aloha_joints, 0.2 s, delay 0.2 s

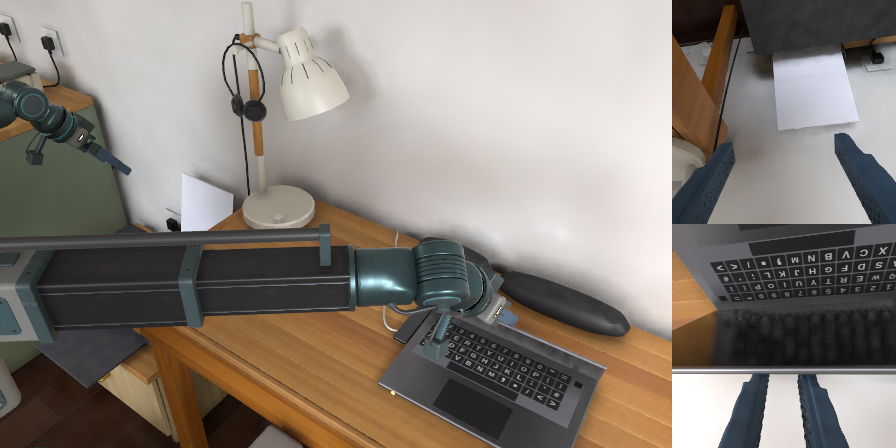R joints 52 143 150 31 -57 -48, 641 -753 173, 67 -16 -72, 23 97 -1, 22. L joints -3 4 18 0 -55 0, 609 138 150, 57 -3 -82, 5 100 0, 80. Torso joints 606. Camera 18 -905 773, 65 48 -59, 58 -81 -1
[-0.057, 0.004, 0.018, -0.002, -0.961, 0.005, 1.00, 0.902, 0.143, 0.150, 0.537, -0.991, -0.837, 0.28, 0.606]

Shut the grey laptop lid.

[-0.058, 0.004, 0.018, -0.002, -0.959, 0.006, 1.00, 0.906, 0.144, 0.150, 0.514, -1.019, -0.824, 0.28, 0.604]
